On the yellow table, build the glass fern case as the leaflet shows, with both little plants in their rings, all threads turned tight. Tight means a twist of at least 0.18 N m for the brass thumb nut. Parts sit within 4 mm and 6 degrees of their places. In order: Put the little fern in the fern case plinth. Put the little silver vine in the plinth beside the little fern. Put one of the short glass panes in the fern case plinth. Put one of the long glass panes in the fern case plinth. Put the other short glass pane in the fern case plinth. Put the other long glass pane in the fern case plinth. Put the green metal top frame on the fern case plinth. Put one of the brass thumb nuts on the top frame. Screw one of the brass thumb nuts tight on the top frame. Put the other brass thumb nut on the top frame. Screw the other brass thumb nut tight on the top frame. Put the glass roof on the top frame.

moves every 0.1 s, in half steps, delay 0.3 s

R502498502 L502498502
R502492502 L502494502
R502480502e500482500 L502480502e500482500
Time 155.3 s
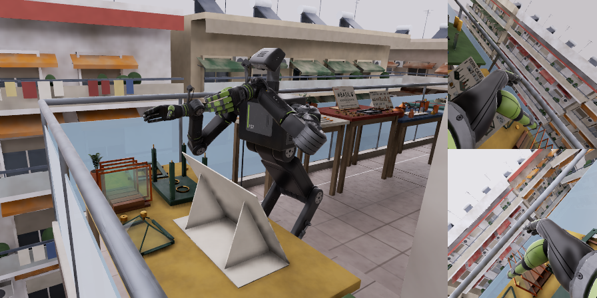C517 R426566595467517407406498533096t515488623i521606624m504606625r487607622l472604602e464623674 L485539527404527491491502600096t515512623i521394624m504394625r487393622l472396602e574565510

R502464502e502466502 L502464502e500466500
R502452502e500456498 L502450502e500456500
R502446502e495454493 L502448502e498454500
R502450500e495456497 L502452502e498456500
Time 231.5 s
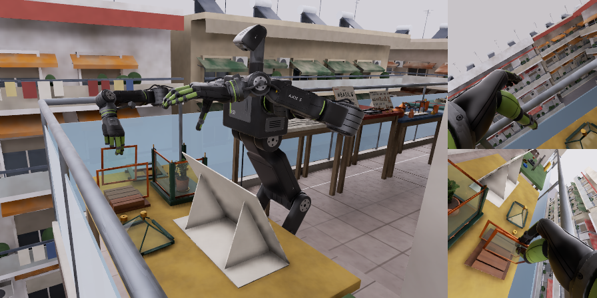C517 R396593551499600500553501415000t515538623i523549625m506550624r490542556l478541551e423550631 L472541467438579497574560530096t515512623i521394624m504394625r487393622l472396602e591543485

R535416554
R550428570500502498500
R560442578498502498500
R566452579498502498500
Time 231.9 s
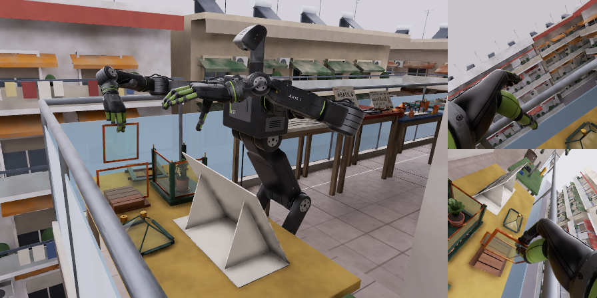C517 R399571555499600500553500415000t515538623i523549625m506550624r490542556l478541551e421539635 L472541466438579497574560530096t515512623i521394624m504394625r487393622l472396602e591542485

R569460580500502498500e507492590
R571466582i492475486m498485490r500501500l500501500e511490588 Le496500499
R571474582499500496500e517496586
R571480582
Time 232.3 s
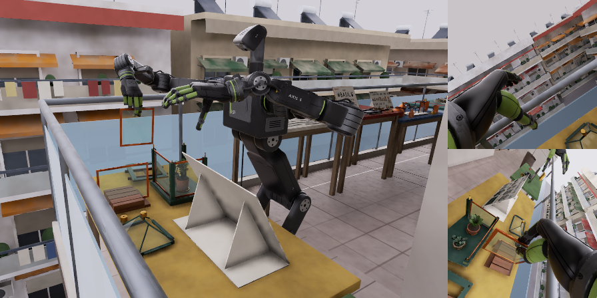C517 R410560569499600499551499414000t515538623i523549625m506550624r490542556l478541551e420537654 L472541467438579497574560530096t515512623i521394624m504394625r487393622l472396602e591543485

R570496586
R565504585500498498500
R548518568
R529526545499498496500
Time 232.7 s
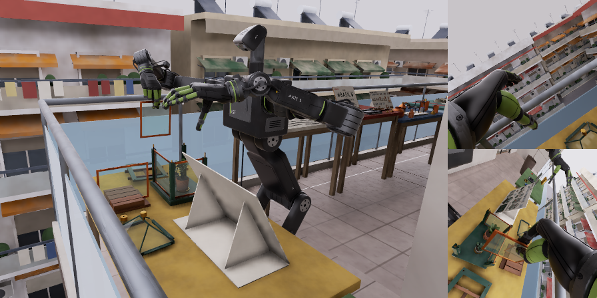C517 R428555589500600498551498414000t515538623i524549625m507551624r490543556l478542551e424536674 L472541467438579497574560530096t515512623i521394624m504394625r487393622l472396602e591543485

R513518524
R503506507500498498500
hold
hold
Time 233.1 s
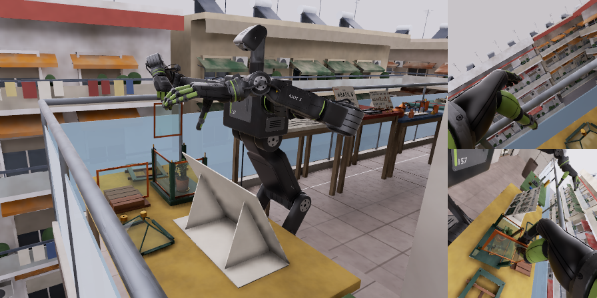C517 R437559602501600498552497414000t515538623i524549625m507551624r490543556l478542551e431539689 L472541467438579497574560530096t515512623i521394624m504394625r487393622l472396602e591543485

hold
R503496504
hold
hold
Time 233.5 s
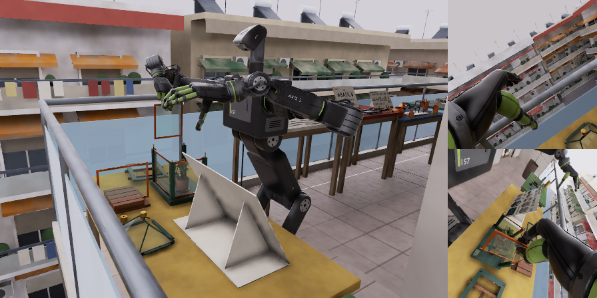C517 R437559602502600497552497415000t515538623i524549625m507551624r490543556l478542551e431539691 L472541467438579497574560530096t515512623i521394624m504394625r487393622l472396602e591543485

hold
R500510502500508500500
R500522502500514500500m498485491
R500530502498512500500
R500534500498508500500
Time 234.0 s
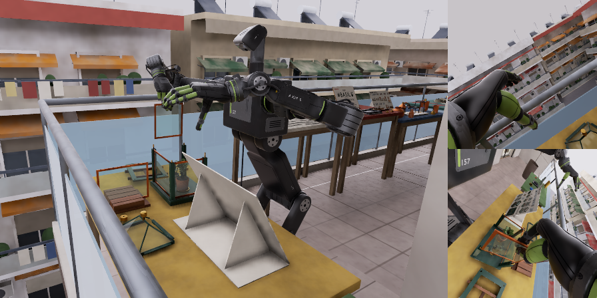C517 R437559602502600497552497415000t515538623i524549625m507551624r490543556l478542551e431539691 L472541467438579497574560530096t515512623i521394624m504394625r487393622l472396602e591543485

R503530495500506500500
R507520493
R505508495
R504500499
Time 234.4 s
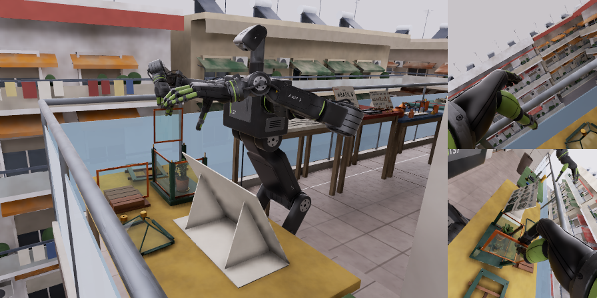C517 R437566602501600497545496411000t515538623i524549625m505551624r490543556l478542551e433541694 L472541467438579497574560530096t515512623i521394624m504394625r487393622l472396602e591543485

hold
hold
hold
hold
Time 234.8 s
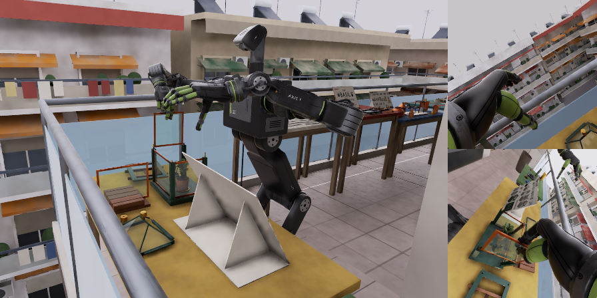C517 R437569601501600497544497410000t515538623i524549625m505551624r490543556l478542551e433542693 L472541467438579497574560530096t515512623i521394624m504394625r487393622l472396602e591543485

Rt508540477i491475485
hold
hold
hold
hold
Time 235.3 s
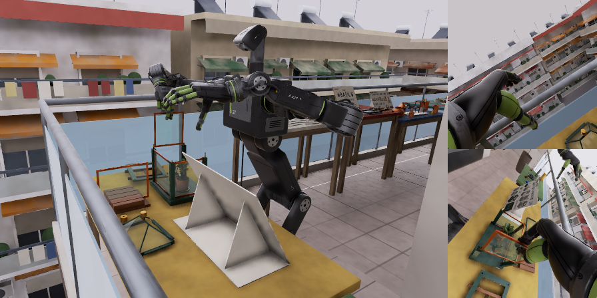C517 R438569601501600497544497410000t515538623i524549625m505551624r490543556l478542551e433542693 L472541467438579497574560530096t515512623i521394624m504394625r487393622l472396602e591543485

R500498500
hold
hold
R502498502
hold
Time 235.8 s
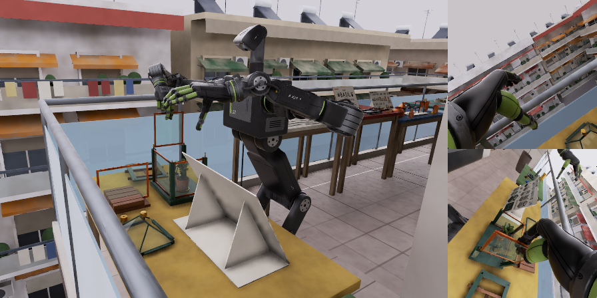C517 R437569600501600497544497410000t515538624i524548625m505551624r490543556l478542551e433542693 L472541467438579497574560530096t515512623i521394624m504394625r487393622l472396602e591543485

hold
R504496501498500502500
R507496503
hold
Rt508540476i491474484m500485491
hold
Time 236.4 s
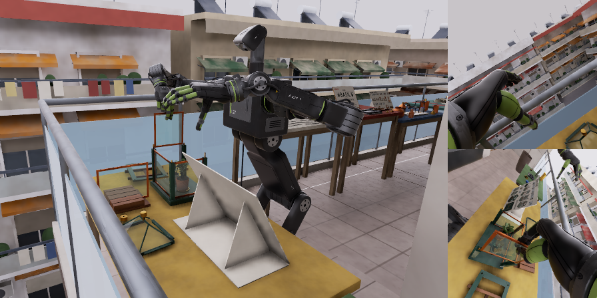C517 R437569600501600497544497410000t515538624i524548625m505551624r490543556l478542551e433542693 L472541467438579497574560530096t515512623i521394624m504394625r487393622l472396602e591543485

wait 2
R502498502500502502500
R502500502498502502500
R502500502
R502502502
